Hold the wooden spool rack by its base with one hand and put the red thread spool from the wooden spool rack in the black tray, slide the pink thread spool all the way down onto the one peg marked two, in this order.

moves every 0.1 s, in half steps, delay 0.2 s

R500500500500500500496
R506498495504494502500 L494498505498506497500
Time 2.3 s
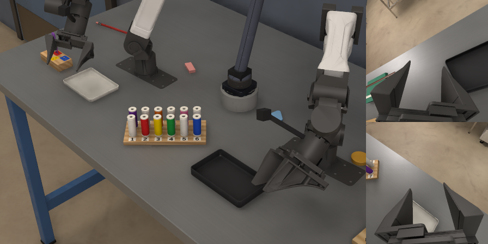C536 R414708589478565427403479511075 L533711480438558447484556581075

R518492487506486505491 L485494510493514490495
R529488482511478509500 L478492518490524485500
R538486478515472514494 L475490520487530482496
R543486474516468516500 L470490524484532482500
R547488473516468516493 L467490529484534482497
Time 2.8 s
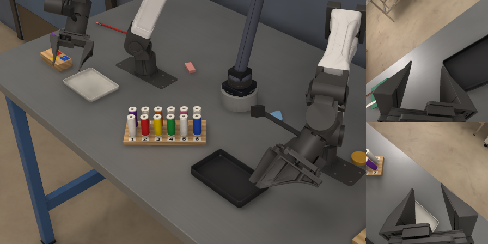C536 R419706586484569429403474496058 L530710482436560452499562579066

R547492473516468518500 L466492532483534480500
R549496475514466519493 L468494531483534480497
R548496478514466519500 L469494529484536482500
R548498478514466519493 L469496529484536482497
R546500479512468521500 L471496531484534482500
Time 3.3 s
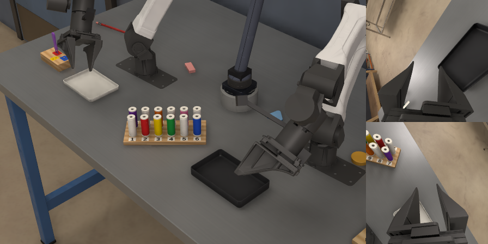C536 R431705580493576435414463466044 L521708489434564461529570565060

R548504481511466522493 L472498533486534481497
R548506481511466522500 L472496533484536482500
R547510483508468521493 L472496530483536483497
R546516485508468521500 L471496531483536483500
R547520486506466523494 L469498529484534484497
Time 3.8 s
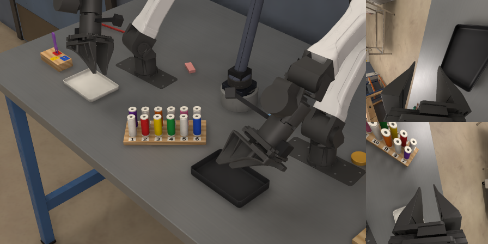C536 R443706575497581441435454440023 L513706495433568470555573542051

R548524488506466523500 L469496529482536486500
R549526487505468524500 L469498529481536487497
R548530488503468525500 L471498531481536487500
R549532489502466523500 L471500531481536487497
R546534492501468522500 L469500529481534487500
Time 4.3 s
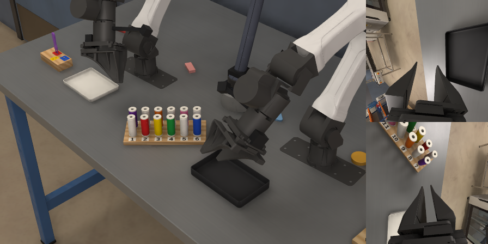C536 R455711572498583444465446423017 L505706502433571479571570512045

R544534493501470522500 L471500528481534487500
R538532495500474520500 L472500530479536488500
R526524496499480516500 L472498530479536488495
R518518497500488510500 L470500534479536488500
L468500535480534490497
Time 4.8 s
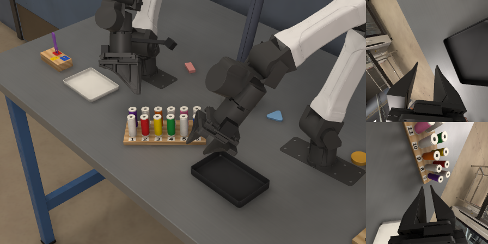C536 R465719570498582443494443418017 L497705509435574485576562478037

L470502534480534490500
R500502500 L470502534479534491497
L468502535480536492500
L468502535480536492497
L470504537480536492500
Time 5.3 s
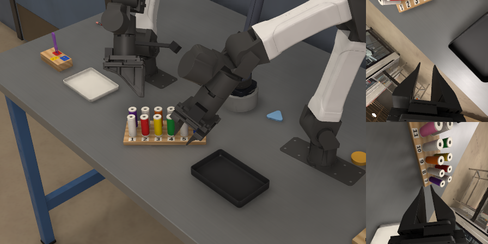C536 R466720570498582443497443418017 L489706517437577491569550447031

L470504537478536494500
L471504538478536494500
L471502538478534494500
L472502540478534494500
L472504543478536494500
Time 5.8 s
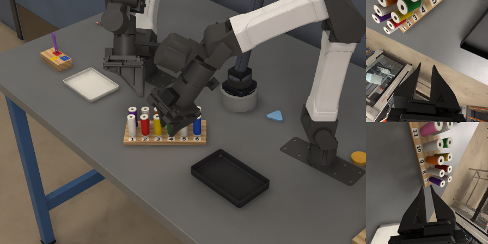C536 R466720570498582443497443418017 L481706526439579496551535422028

L472504543479536495500
L473504544479536495500
L473504544478534496500
L473504544479534498500
L474506543479534498500
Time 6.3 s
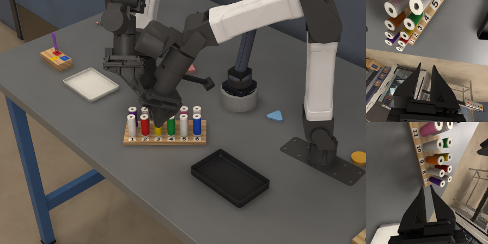C536 R466720570498582443497443418017 L474707537441580499526518405028

L476506542479534498500
L479506540482532498500
L483504532484526499500
L490504520489516498500
L495502511
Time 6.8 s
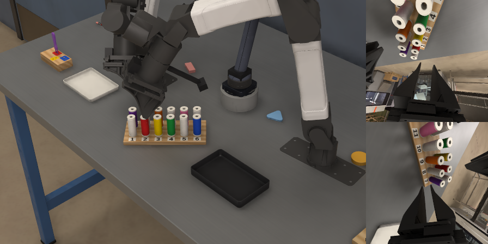C536 R466720570498582443497443418017 L468708546441581502500503400028

hold
hold
hold
R499516491500500500500 L498504504500502500500
R499530481502500499500 L497506507
R496542474505500497500 L497508510500502503500
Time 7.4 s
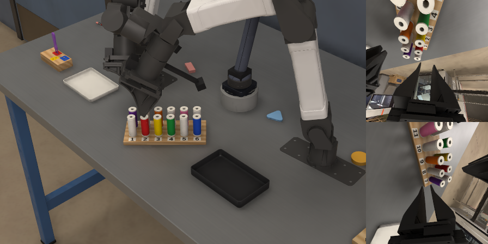C536 R466721569498582443497443418017 L468708548442581502497501400028

R495548472506500495500 L498510511500502503500
R497546475 L501512512501504502500
R499538486502500496500 L500510510
R499530491 L500508510500502503500
R502530496 L498508511501502504500
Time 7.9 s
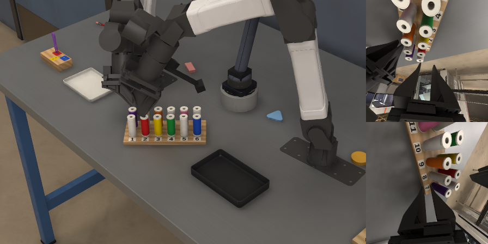C536 R465730564500584446495446416017 L467710550441580504494501400028

R502528503503500500500 L498510511
R501526509506500501500 L500508510501502502500
R500526517510500500500 L498506511
R502534530514502499500 L500508510501502502500
R504540539520502500500 L500508510502502503500
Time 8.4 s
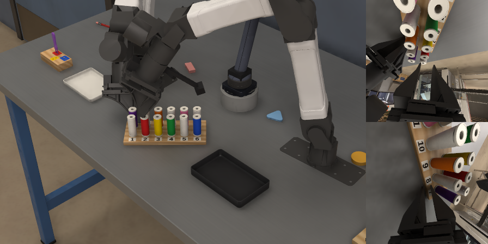C536 R465735563500584446495446416017 L467712552439579505493501400028

R504546546524502500500 L499508508
R505546548
R504544546 L500500503
R505546548524500500492
hold
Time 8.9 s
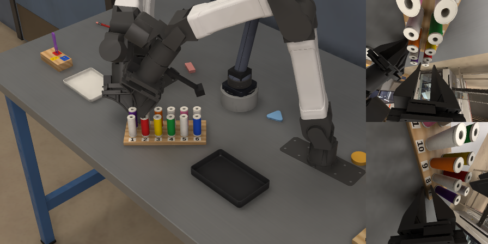C536 R465735563500584446495446416017 L467713554438578506492502400028

L501502504
hold
hold
hold
L500506497501498502500
L503510493
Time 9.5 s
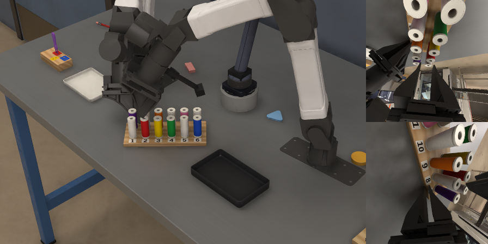C536 R465735562500583444495444417009 L467713554438578506492502400028

L504514495501498502500
L503514493502498503500
L503522493503498500500
L503530493
L504534495
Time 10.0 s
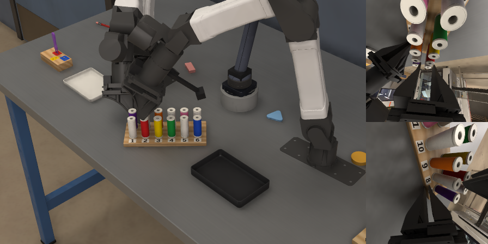C536 R465735562500583444495444417009 L467714553436576507493503400028

L505538494499498496472
L505540494498498494500
hold
L513540498
hold
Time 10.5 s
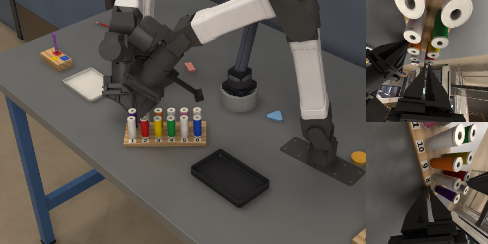C536 R465735562500583444495444417009 L465714553433574506494503400000

hold
L516524498
L516510498499500488527
L516498496
L509490496
L503486498
L497486500
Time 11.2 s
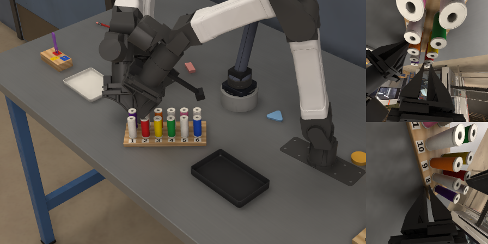C536 R465735562500583444495444417009 L467714552436577506494502400027

hold
hold
hold
L497502500
L496510498
L496520498
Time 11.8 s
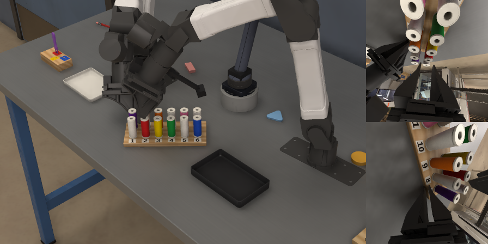C536 R465735562500583444495444417009 L467713552437577506494503400027

L498528497502500499500
L500530497
L502526499
hold
hold
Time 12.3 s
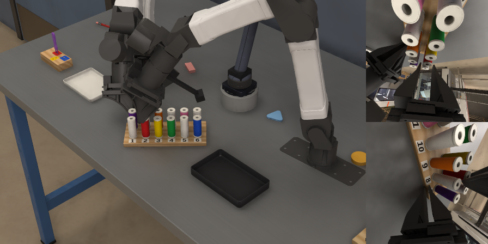C536 R465735562500583444495444417009 L467717552436577507494504400027

L499504498
L500504500500500500473
L500504500
hold
hold
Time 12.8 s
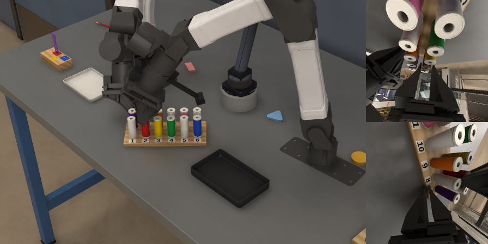C536 R465735562500583444495444417009 L466718552436577507494504400019

L502506499499500498500
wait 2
L502490496
L502474496
L502456499
L502442499
L502434496
L504434492
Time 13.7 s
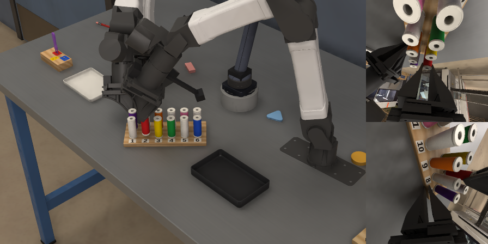C536 R465735562500583444495444417009 L467713552437577507494504400019

L512440486
L527450476
L552468455500502500500
L573484440500504500500
L587496430500506500500
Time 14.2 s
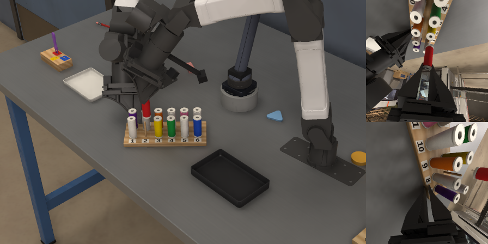C536 R465735562500583444495444417009 L470700549437577506494504400019

L589500429
L589500429500506500500
L591500427
L591502427499506498500
L588508427
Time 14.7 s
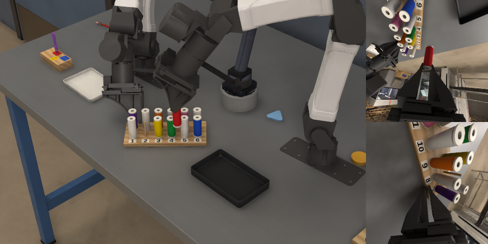C536 R465735562500583444496444417009 L491698531437577509491504401019

L581520434500506500500
L571534444
L550554464502504499500
L529566482
L511558495
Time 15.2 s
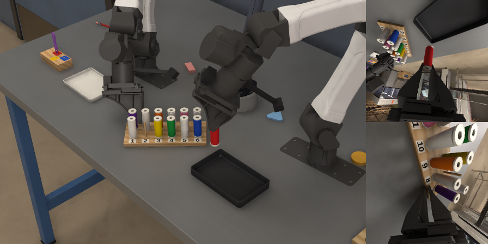C536 R465735562500583444495444417009 L510702515437577511487503401019

L503538498
L499518498
hold
hold
hold
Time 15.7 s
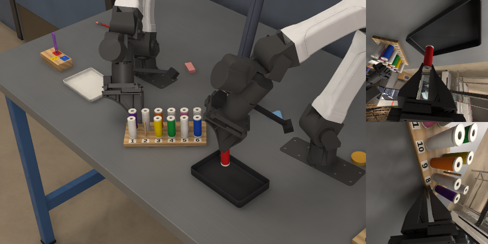C536 R465735562500583444495444417009 L513713514438577511487504401019

hold
L500512500
L499522498500500503500
L500530497
L499532498
L499528498
L497524500501500502500
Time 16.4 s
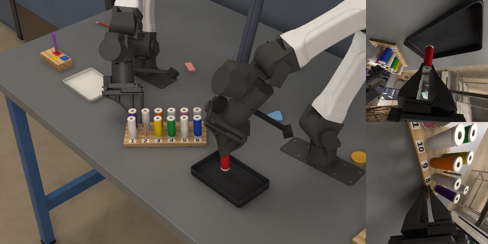C536 R465735562500583444495444417009 L513717513437577511487504401019

L497518500
L499518498
hold
L506520501
hold
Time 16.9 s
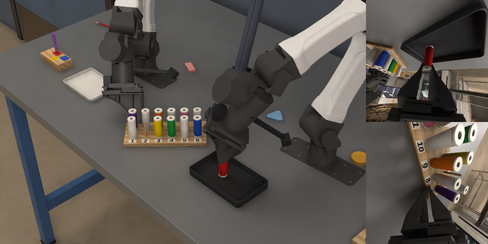C536 R465735562500583444495444417009 L512720513435575511487503401019

hold
L510512500501500494510
L511508502501500494515
L511506502
L507502500
L502486499
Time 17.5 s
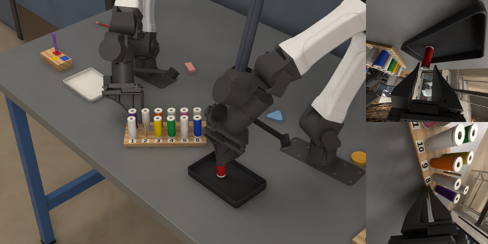C536 R465735562500583444495444417009 L512720513436576512487504401034

L498470501
L495450506
L492444516
L482454537500498500500
L473470561499498498497
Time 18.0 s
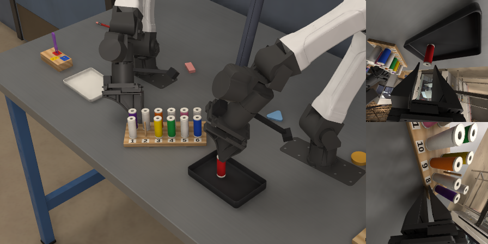C536 R465735562500583444495444417009 L512714514436576512487504401034

L464486580499496498500
L457494590499494498500
L452496598
L452494601500496500497
L456496600500496500500
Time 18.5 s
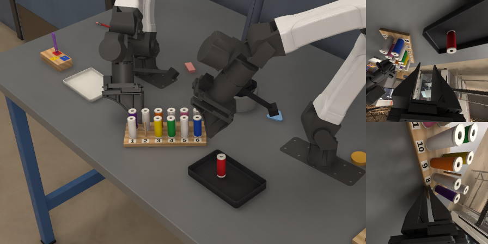C536 R465735562500583444495444417009 L504709531437577509490503401031

L457500602500496500500
L464506587499496498500
L470510571
L481516546
L489518525
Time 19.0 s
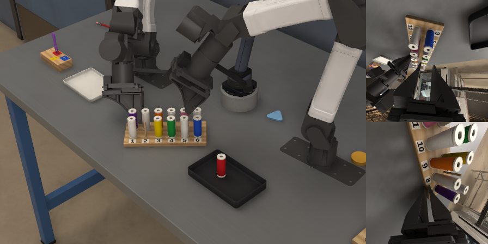C536 R465735562500583444495444417009 L493709554437578506494503400028

L495512511
L498506504
hold
L501504502
hold
hold
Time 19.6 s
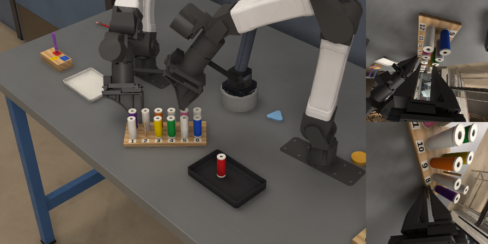C536 R465735562500583444496444417009 L491712559437578506494503400028

hold
L501508504502498499500
L503512508
L503512508502498499500
L502510506503500498500
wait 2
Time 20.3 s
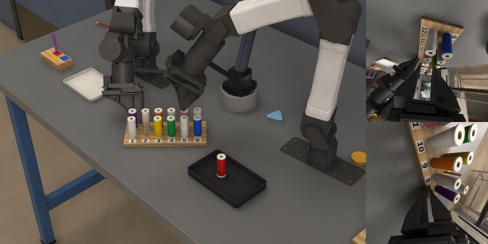C536 R465735562500583444495444417009 L492713560438578507495505400028

hold
L501512502
L502518499502500499500
L500524497
L500524500
L500524500
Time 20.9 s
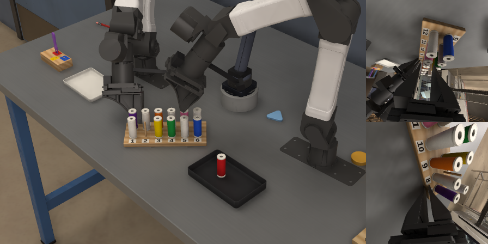C536 R465735562500583444496444417009 L492715560438578508494506400028

L500520500
L500514500
hold
hold
L499504498500500500472
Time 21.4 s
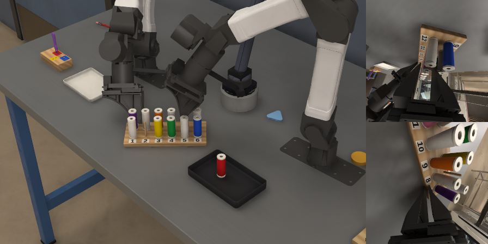C536 R465735562500583444496444417009 L492719560438578508494506400028

hold
L502504499
hold
L502504499
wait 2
L502490499
L502474499
L500454500
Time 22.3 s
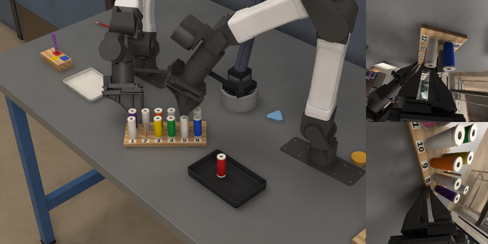C536 R465735562500583444496444417009 L492719560438578508494506400018

L500442500
L500434497
L500434500
L482442496
L462454488
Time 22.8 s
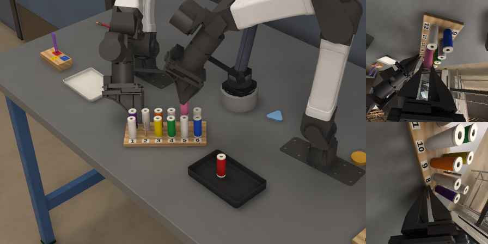C536 R465735562500583444496444417009 L492706560438578508494506400018

L436472479
L420490474
L413502471
L419506472
L437514481
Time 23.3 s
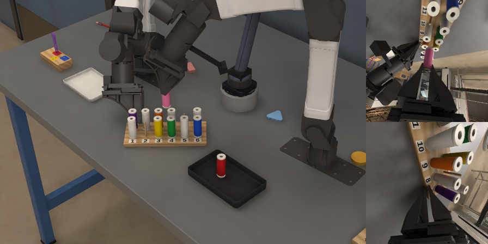C536 R465735562500583444496444417009 L476700555438578508494506400018

L458522486
L477526492
L489522498
L496516501
hold
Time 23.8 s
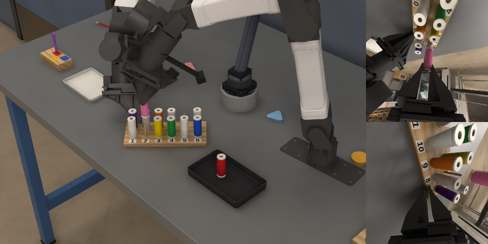C536 R465735562500583444496444417009 L467705552438578508494506400018

hold
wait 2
L500512497499500498500
L500516497496500501500
L500520497
L499522496
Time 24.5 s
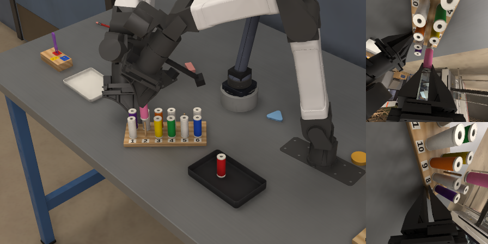C536 R465735562500583444496444417009 L467706552438578507494505400018

L500520500
L497520500
L500520500
L502518499
L501512502
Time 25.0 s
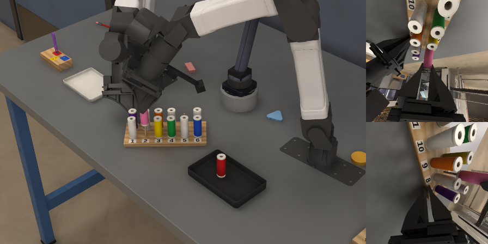C536 R465735562500583444496444417009 L467710552437577507495504400018

hold
hold
hold
L500516500
L500526500
L502534499
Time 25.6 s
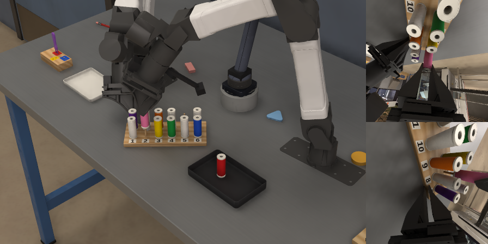C536 R465735562500583444496444417009 L467712552437577507494504400018

L500534497
L500530497
L501526502
L500522500
L500522497
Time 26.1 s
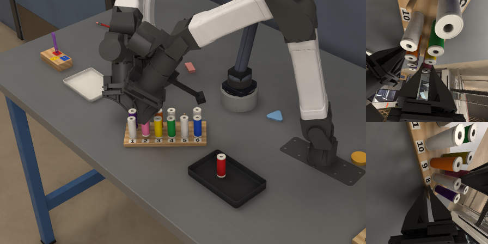C536 R465735562500583444496444417009 L467718552437577507494504400018

hold
hold
L503514500499500498510
L503512500499500498508
L503512498
L503510498
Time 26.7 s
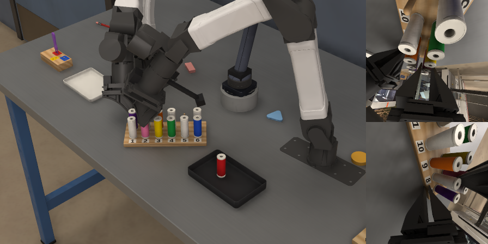C536 R465735562500583444496444417009 L467719552437577507494504400027

L503500500
R505548555529502499503 L500486500
R504540546524502500500 L499470498
R504528536517502500508 L498456501
R501510522508500501500 L504444502
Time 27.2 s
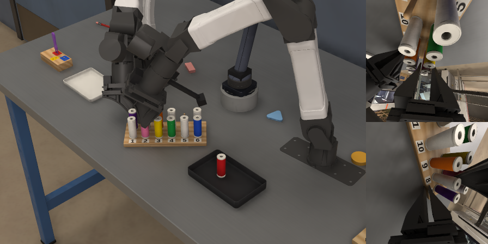C536 R465735562500583444495444417012 L468718552438578506494504400026

R497490510500500503510 L510436500
R500468524498500501500 L517432500
R503450545500500500510 L523436501
R502438555 L520450500
R503440552500500500503 L513464498
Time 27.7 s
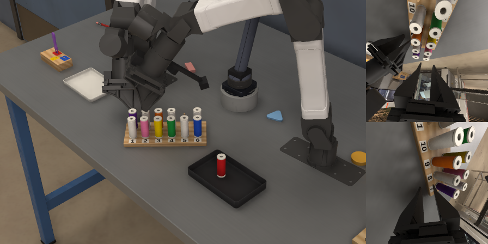C536 R465730567500583444496444417037 L471704552438578507494504400026

R503454542 L506480498
R504472529
R502484516
hold
hold
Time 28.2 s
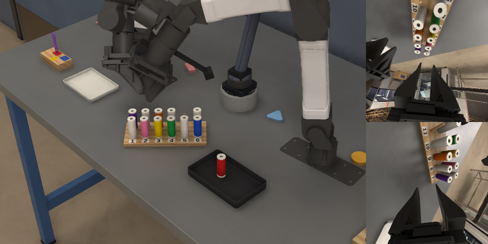C536 R466720576500583444496444417040 L472700552438578507494504400026

hold
hold
hold
hold
hold
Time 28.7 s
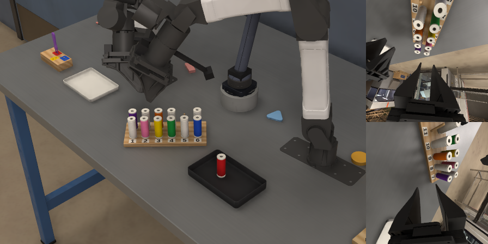C536 R466720576500583444496444417040 L472700552438578507494504400026

hold
hold
hold
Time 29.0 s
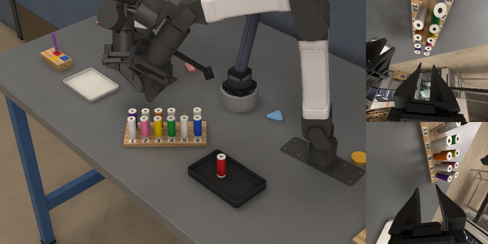C536 R466720576500583444496444417040 L472700552438578507494504400026

hold
hold
hold
hold
hold
hold
hold
hold
hold
hold
hold
hold
hold
hold
hold
hold
hold
hold
hold
hold
hold
hold
hold
hold
hold
hold
hold
hold
hold
hold
hold
hold
hold
hold
hold
hold
hold
hold
hold
hold
hold
hold
hold
hold
hold
hold
hold
hold
hold
hold
hold
hold
hold
R500498500
hold
hold
R500498500500500500500
hold
R500498500
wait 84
done
